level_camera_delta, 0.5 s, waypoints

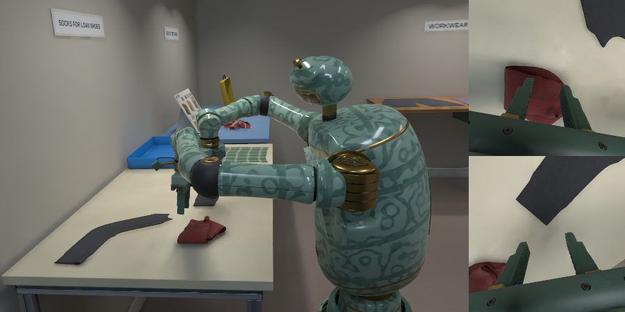R -98 460 1337, 1 100 0, 65 0 76, 52. L -176 476 1126, -11 99 2, 19 0 98, 38. Base. Camera 566, -1 27 96, 100 4 0

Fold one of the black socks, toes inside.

R461509424500534500500 L404499394503498521508 B500500500
